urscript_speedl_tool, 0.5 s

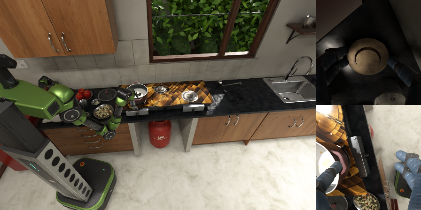R -186 930 959, 24 95 21, -7 24 -97, 96, tips 0 -57 145, 12 56 147, -12 56 147. L -1134 1206 1400, -1 100 -1, 56 1 83, 68, tips 0 43 144, 12 -42 146, -12 -42 146. Base. Camera 1982, -1 71 71, 100 1 0

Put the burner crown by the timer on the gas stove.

speedl(in_tool([-0.134, -0.071, -0.036, 0.59, -0.30, -0.49]), a=5) # right
rq_move(59) # right
set_thumb([0.000, 0.000, 0.000]) # right
set_index([0.000, 0.000, 0.000]) # right
set_middle([0.000, 0.000, 0.000]) # right
speedl(in_tool([-0.027, -0.014, -0.171, -0.03, -0.07, 0.02]), a=5) # left
rq_move(148) # left
set_thumb([0.000, 0.000, 0.000]) # left
set_index([0.000, 0.000, 0.000]) # left
set_middle([0.000, 0.000, 0.000]) # left
set_base([0.000, 0.000, 0.000])
